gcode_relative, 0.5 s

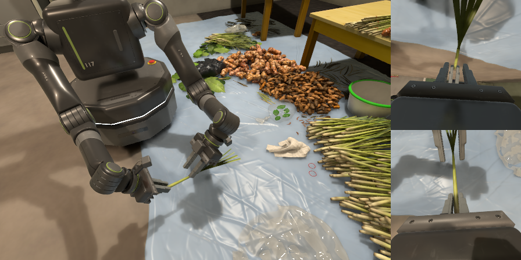R 606 80 122, -10 62 -78, 99 16 0, 12. L 590 176 147, 11 -70 -71, 99 16 -1, 34. Camera 989 112 708, -71 18 -68, 33 94 -9

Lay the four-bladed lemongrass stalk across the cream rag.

T1 G91 G1 X0.0 Y0.0 Z0.0 A0.0 B0.0 C0.0 S9.9
T2 G91 G1 X1.7 Y-13.5 Z-25.8 A0.0 B-0.4 C-0.1 S27.7
